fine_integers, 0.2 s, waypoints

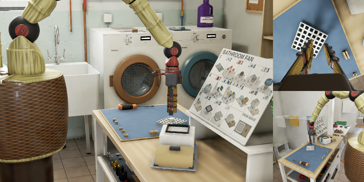R 581 -349 93, 0 -1 -100, -75 -66 0, 31. Base. Camera -640 -1631 616, 60 76 -24, 78 -62 0
58100,-34876,9324,28578,-12891,48,3111,0,0,0

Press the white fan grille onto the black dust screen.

60620,-32827,7997,28641,-12903,122,3111,3,0,0
